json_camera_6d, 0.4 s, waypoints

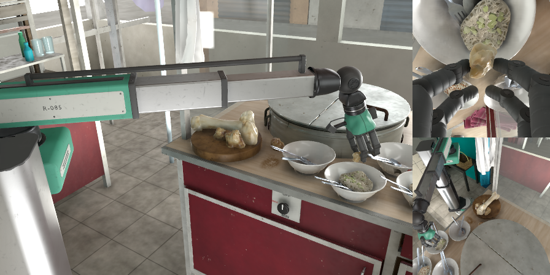R 474 45 1150, 38 82 44, -10 -44 89, 21, tips 18 -17 147, 18 20 147, -18 12 146, -18 -12 146. Camera 707, -4 -90 -44
{"arm": {"position": [0.474, 0.045, 1.150], "rotation": [-0.921, 0.380, 0.086, -0.097, -0.436, 0.895], "gripper": 0.021, "thumb": [0.018, -0.017, 0.147], "index": [0.018, 0.020, 0.147], "middle": [-0.018, 0.012, 0.146], "ring": [-0.018, -0.012, 0.146]}}

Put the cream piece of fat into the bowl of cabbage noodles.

{"arm": {"position": [0.476, 0.089, 1.171], "rotation": [-0.921, 0.381, 0.086, -0.097, -0.436, 0.895], "gripper": 0.006, "thumb": [0.018, -0.014, 0.147], "index": [0.018, 0.016, 0.147], "middle": [-0.018, 0.013, 0.146], "ring": [-0.018, -0.012, 0.146]}}
